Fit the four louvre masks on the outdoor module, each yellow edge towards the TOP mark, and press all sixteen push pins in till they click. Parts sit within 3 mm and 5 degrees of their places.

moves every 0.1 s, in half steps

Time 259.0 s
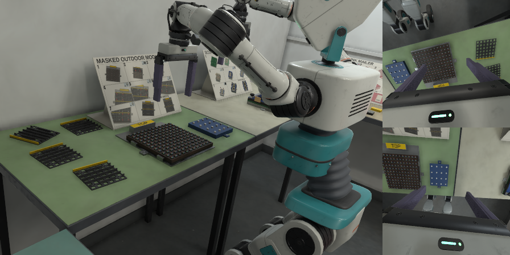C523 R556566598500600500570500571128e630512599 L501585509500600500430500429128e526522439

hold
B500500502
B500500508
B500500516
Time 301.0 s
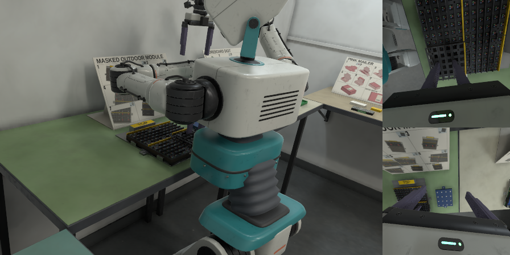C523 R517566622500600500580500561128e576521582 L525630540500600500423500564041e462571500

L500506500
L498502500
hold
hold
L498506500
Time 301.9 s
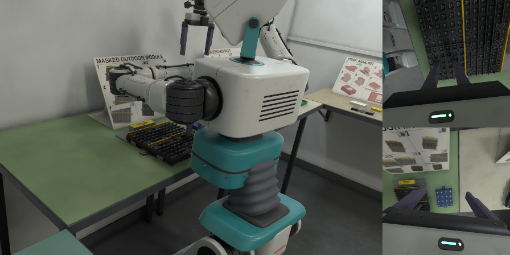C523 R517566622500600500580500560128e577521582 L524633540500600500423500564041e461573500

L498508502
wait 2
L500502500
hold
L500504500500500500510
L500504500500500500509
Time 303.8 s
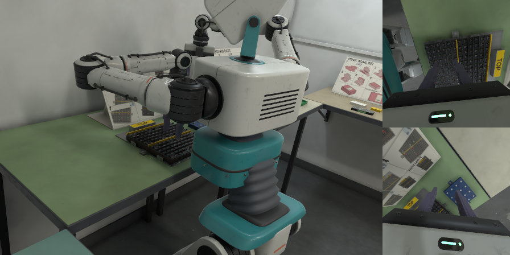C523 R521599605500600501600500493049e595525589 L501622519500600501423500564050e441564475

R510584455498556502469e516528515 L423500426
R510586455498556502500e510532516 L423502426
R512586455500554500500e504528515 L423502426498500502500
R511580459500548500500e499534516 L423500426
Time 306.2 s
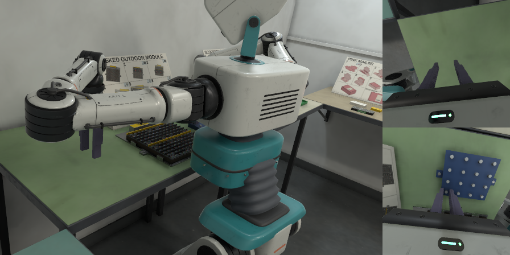C523 R525636590500600500577499436018e595541595 L446621466500600500423500564050e449563392

hold
R500500500
R500500500500500500482
hold
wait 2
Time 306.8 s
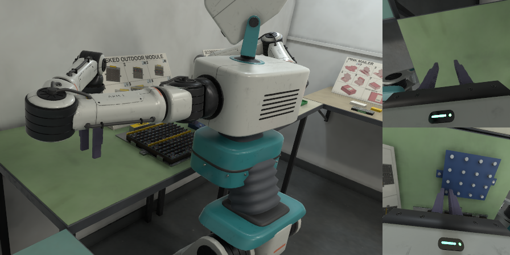C523 R525636590500600500577499436009e595541595 L446622466500600500423500564050e449563392

hold
hold
R500488500
R500466500
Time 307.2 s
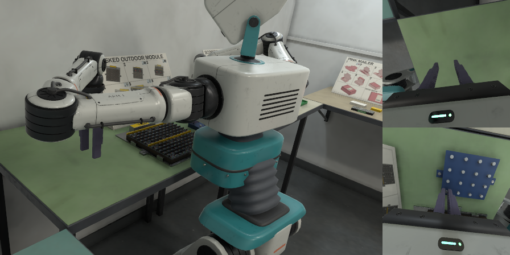C523 R525634590501600500577499436008e595540595 L446622466500600500423500564050e449563391

R486452487
R460452463
R438464445
R430482435e422480479
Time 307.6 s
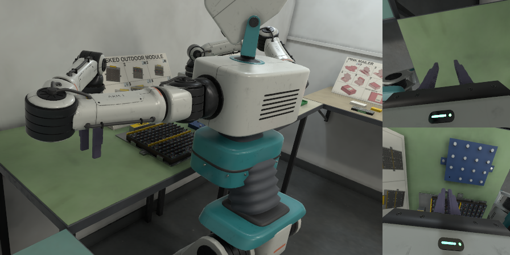C523 R515624581501600500577499436008e588536593 L446622466500600500423500564050e449563392

R426496431
R422500432
R424502432
R425500430
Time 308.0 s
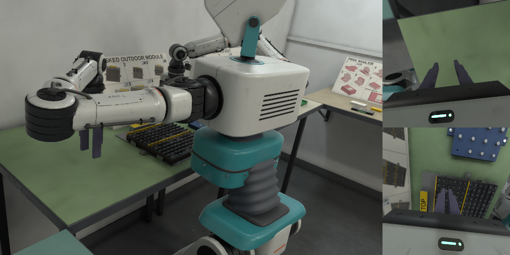C523 R499624565501600500577499436008e569535586 L446622466500600500423500564050e449563392

R425500430
R425500430e425502453
R424500432
R424500432
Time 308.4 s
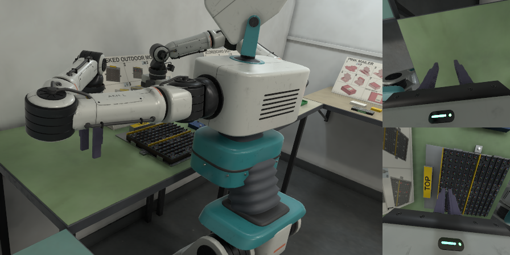C523 R482624550501600500577499436008e551536576 L446622466500600500423500564050e449563392

R428504433
R431504438
R446508450
R465514468
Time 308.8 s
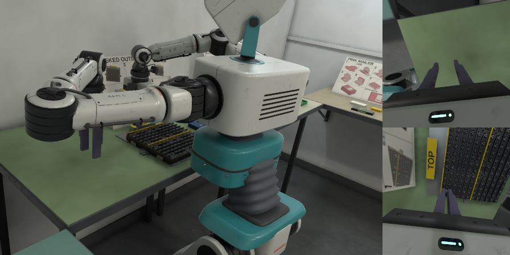C523 R469626537501600500577499436008e538541563 L446622466500600500423500564050e449563392

R480516485
R493514495
R498508500
hold
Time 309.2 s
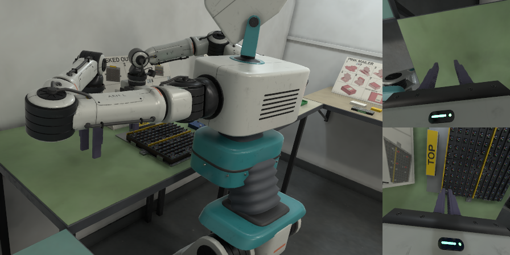C523 R467628536500600500577499436008e535544561 L446622466500600500423500564050e449563392

R502502502
hold
hold
R500502498
R500506498
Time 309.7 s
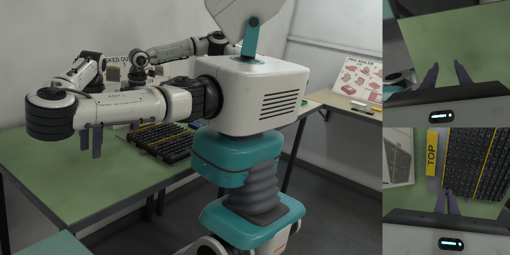C523 R467629536500600500577499436008e535544561 L446622466500600500423500564050e449563391

R500510498
R500510500
R500510500
R500510500
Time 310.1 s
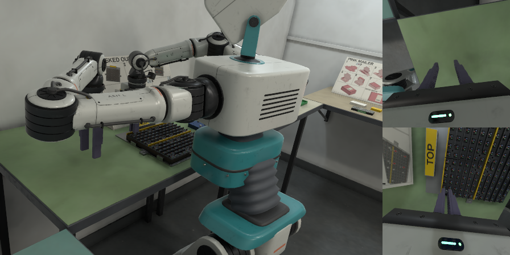C523 R467631536501600500577499436008e535545561 L446622466500600500423500564050e449563391

hold
hold
hold
R500508500
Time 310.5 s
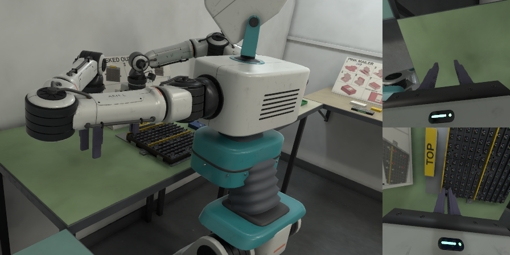C523 R467631536500600500577500436008e535545561 L446622466500600500423500564050e449563391

R500512500
R500516500
R500518500
R500520500
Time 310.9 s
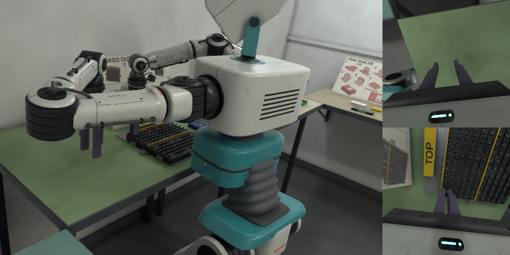C523 R467634536500600500577499436008e535546561 L446621466500600500423500564050e449563391

R500520502
R500514502
R500512502
R500506502502500500500
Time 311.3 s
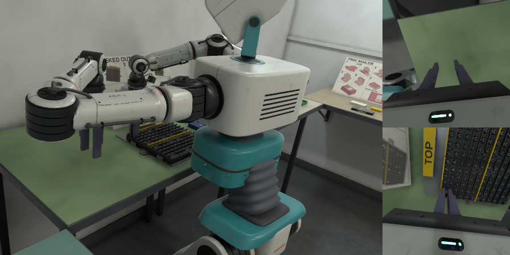C523 R467634536500600500577500436008e535546561 L446622466500600500423500564050e449563391

R500500502502500500510
R500498500500500500504
hold
R500498502
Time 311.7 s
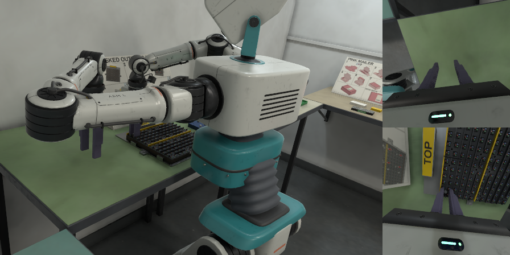C523 R468634535501600500577499436016e535546561 L446622466500600500423500564050e449563391

hold
hold
hold
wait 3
R509482508
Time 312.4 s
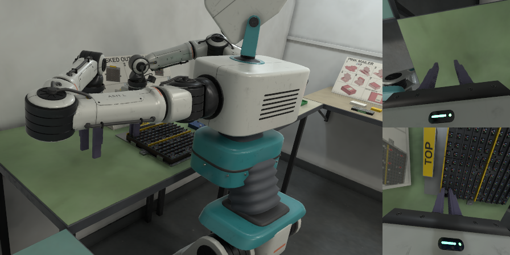C523 R467634536500600500577500436012e535546561 L446622466500600500423500564050e449563391

R521466518500500500506
R547470534e542460538
R571484548500500500500e560460555
R580492556
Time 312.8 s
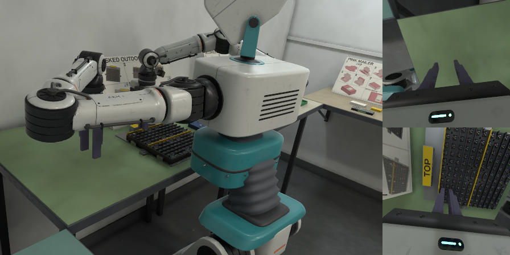C523 R477628543500600500577500436012e544539570 L446622466500600500423500564050e449563391

R583498561
R583500561
R583500559
R583500559
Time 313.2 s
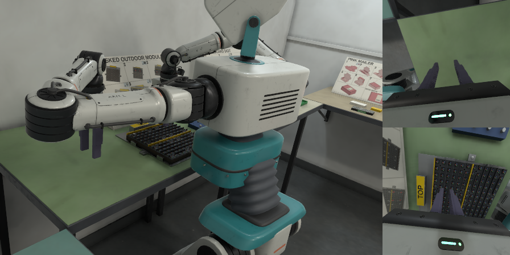C523 R495628556499600500577501436018e562535583 L446622466500600500423500564050e449563391

R583500559e581488536
R583500559
R581500560
R583502561
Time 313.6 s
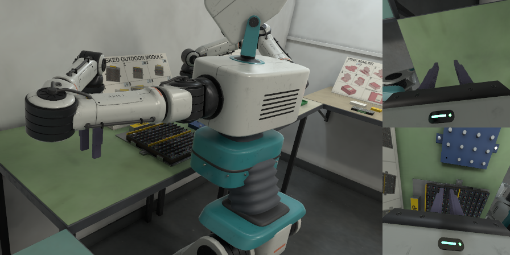C523 R514628569499600500577501436018e581534591 L446622466500600500423500564050e449563391

R581504558
R576512553e579510511
R565522547
R542528529e541526509
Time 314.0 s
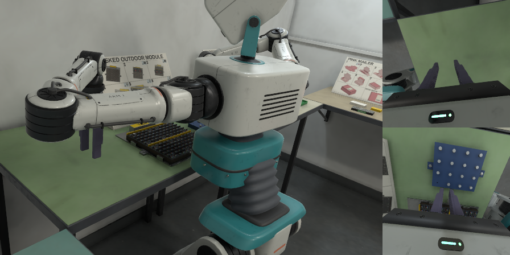C523 R530630581499600500577500436018e600537594 L446622466500600500423500564050e449563391

R518530513e516532511
R505524505e501526508
R500514502e497510504
hold
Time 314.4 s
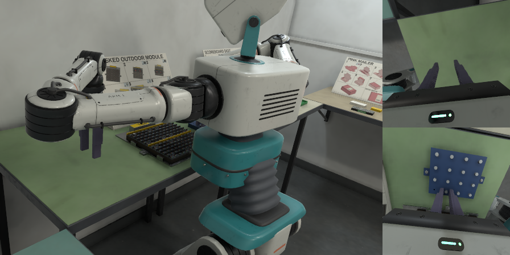C523 R533635583500600500577500436018e602542596 L446622466500600500423500564050e449563391

hold
hold
R500500500500500500482
hold
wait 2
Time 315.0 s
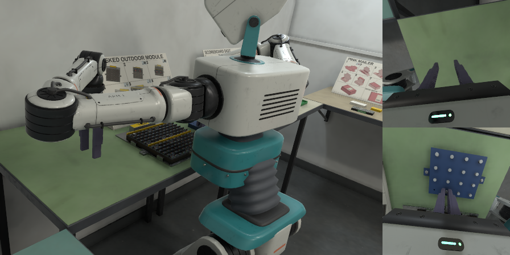C523 R533635583500600500577500436008e602542596 L446622466500600500423500564050e449563392

hold
hold
R500488500
R498462498
R478448486
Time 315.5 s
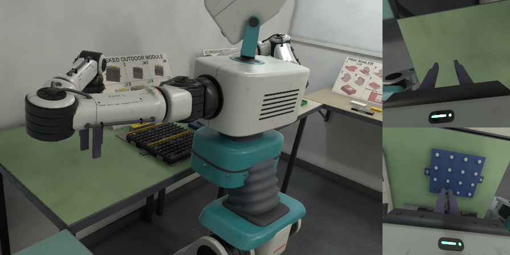C523 R533632583500600500577500436008e603540595 L446622466500600500423500564050e449563392

R446452469
R423468454
R412486447e402480481
R408498444
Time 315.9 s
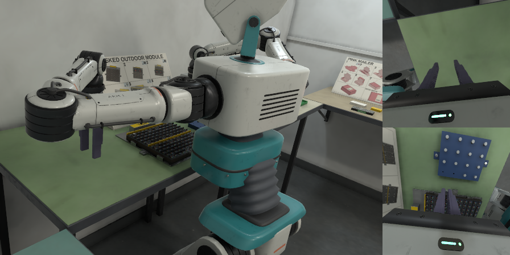C523 R517624574501600500577499436008e586535592 L446622466500600500423500564050e449563392

R406500444
R408500444
R408500444
R408502446
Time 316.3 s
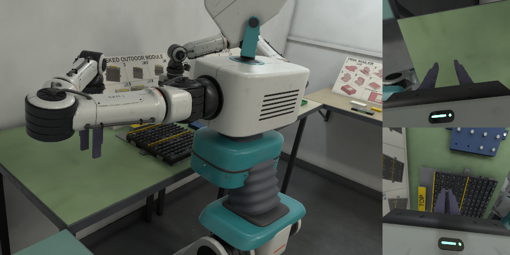C523 R497624561501600500577499436008e565536585 L446622466500600500423500564050e449563392

R411504449e417510451
R428508457
R452514472
R474516485
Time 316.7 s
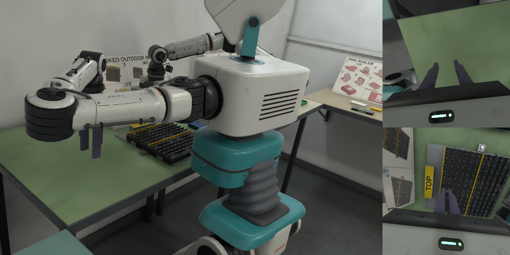C523 R481626552501600500577499436008e549539576 L446622466500600500423500564050e449563392

R490514496
R498510502
hold
hold
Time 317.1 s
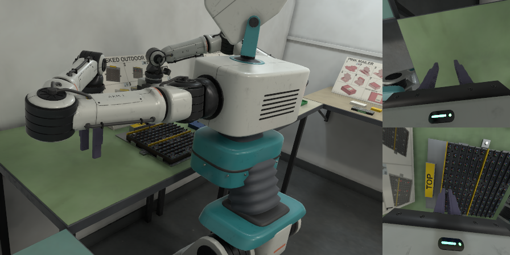C523 R480628551500600500577500436008e548541575 L446622466500600500423500564050e449563392

hold
R500504500
R500508500
R500510500
R500510500
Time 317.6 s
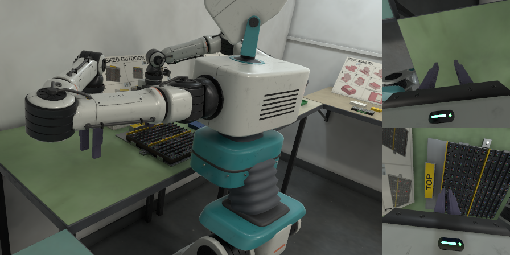C523 R480630551500600500577500436008e548542575 L446622466500600500423500564050e449563391

R500510500
R500508500
R500504500
hold
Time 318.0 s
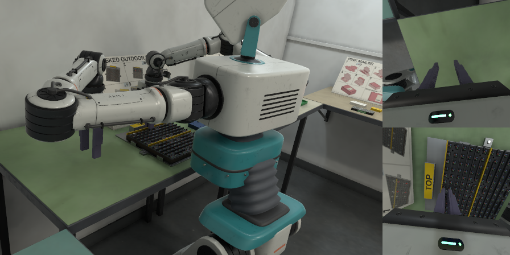C523 R480631551500600500577500436008e548542575 L446622466500600500423500564050e449563392

hold
R500508500
R500514500
R500518500
R500518500
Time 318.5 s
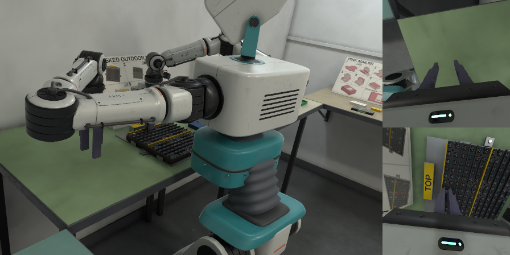C523 R480633551500600500577500436008e548543575 L446621466500600500423500564050e449563392

R502520500
R502520500
R500514502
R500512502
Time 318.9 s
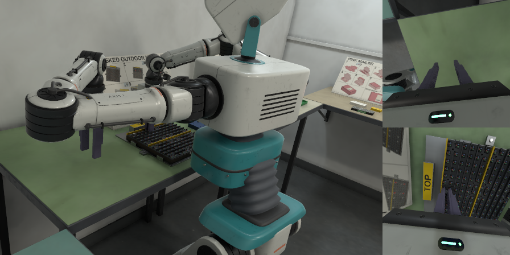C523 R480634551500600500577500436008e547544576 L446621466500600500423500564050e449563391

R502506500
R502500500500500500510
R502500500500500500504
hold
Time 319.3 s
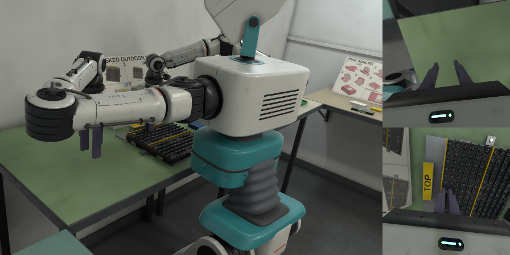C523 R480634551500600500577500436009e548544576 L446622466500600500423500564050e449563391

hold
R497498504
hold
hold
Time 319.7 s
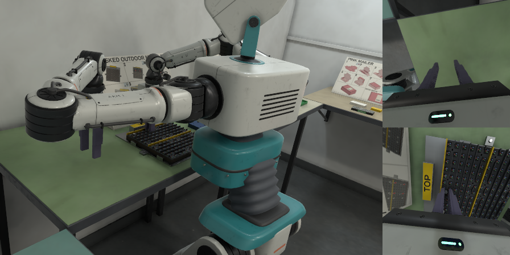C523 R480634551500600500577500436012e548544576 L446622466500600500423500564050e449563392

hold
R508484503
R523468510500500500506
R551470521
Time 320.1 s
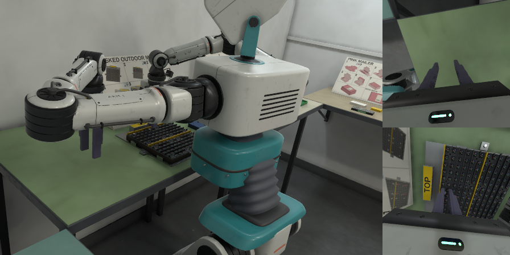C523 R484629553500600500577500436012e550541577 L446622466500600500423500564050e449563391

R576482531
R587492537e577472539
R591498538e581478536
R591500538
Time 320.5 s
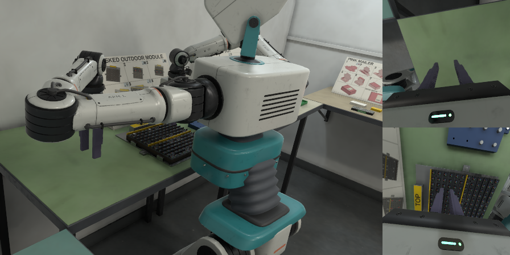C523 R503628561499600500577501436018e567536586 L446622466500600500423500564050e449563391

R591500538
R591500538
R591500538
R591502540e593498514
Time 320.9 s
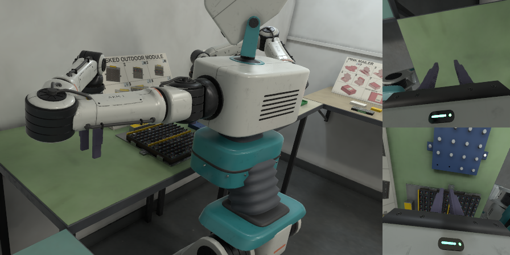C523 R523628569499600500577501436018e588536593 L446622466500600500423500564050e449563391

R589504537e594506510
R579514534e584516506
R568524528
R542528517
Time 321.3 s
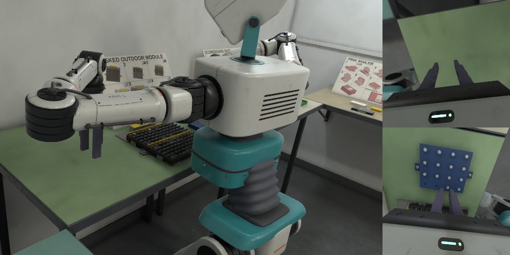C523 R540631576499600500577500436018e608538594 L446622466500600500423500564050e449563391

R517528507e509522506
R504522503e499524508
R500514502e499520506
hold
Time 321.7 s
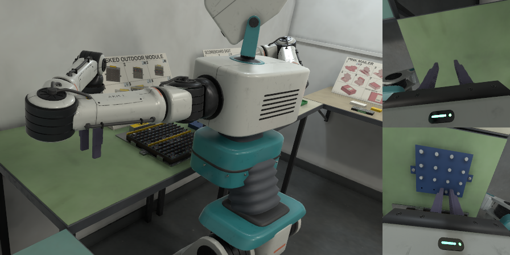C523 R541636577500600500577500436018e609543595 L446622466500600500423500564050e449563391

hold
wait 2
R500500500500500500482
hold
hold
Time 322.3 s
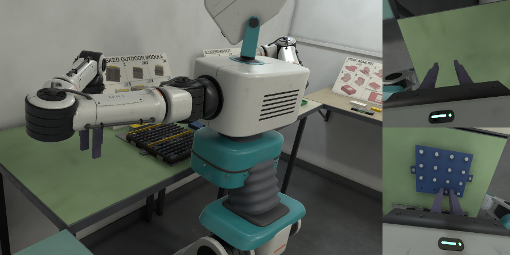C523 R541635577500600500577500436016e609543595 L446622466500600500423500564050e449563392

hold
hold
hold
R500496500
R500478498
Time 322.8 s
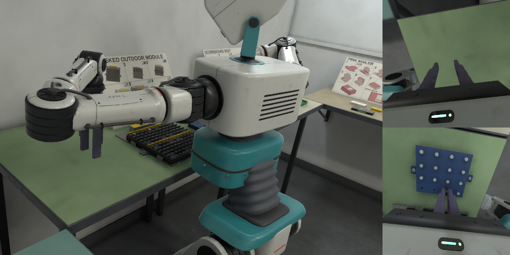C523 R541635577500600500577500436008e609543595 L446622466500600500423500564050e449563392

R495458495
R474450475
R449456453
R433474438
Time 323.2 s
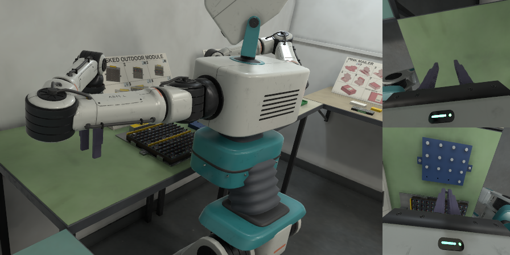C523 R533625570500600500577500436008e603538594 L446622466500600500423500564050e449563392

R426492433500500500500e398476489
R425498430e398478481
R425500430e403486475
R425500430
